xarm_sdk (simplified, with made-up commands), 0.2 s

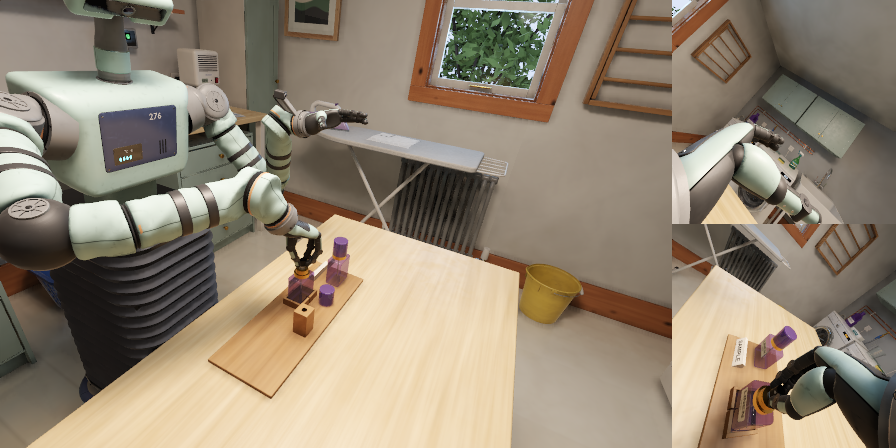R 528 7 112, -1 3 -100, 60 80 2, 4, tips 11 29 104, 20 46 105, 5 47 104. L 514 178 375, 77 -63 7, -61 -77 -19, 81, tips 13 10 103, 18 -89 104, 3 -89 105. Camera 820 -515 518, -35 81 -46, 89 44 10
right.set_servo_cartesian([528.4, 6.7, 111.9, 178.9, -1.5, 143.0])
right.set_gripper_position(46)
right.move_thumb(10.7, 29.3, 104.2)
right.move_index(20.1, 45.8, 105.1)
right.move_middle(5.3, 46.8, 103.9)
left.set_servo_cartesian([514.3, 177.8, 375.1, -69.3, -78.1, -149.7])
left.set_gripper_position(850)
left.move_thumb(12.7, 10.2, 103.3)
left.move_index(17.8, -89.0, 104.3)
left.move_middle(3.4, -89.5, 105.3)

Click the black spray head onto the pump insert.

right.set_servo_cartesian([528.4, 6.4, 111.4, 179.1, -1.5, 142.9])
right.set_gripper_position(0)
right.move_thumb(17.7, 51.3, 95.2)
right.move_index(17.5, 33.0, 99.7)
right.move_middle(4.8, 39.1, 100.3)
left.set_servo_cartesian([515.2, 177.7, 375.0, -69.6, -78.2, -149.4])
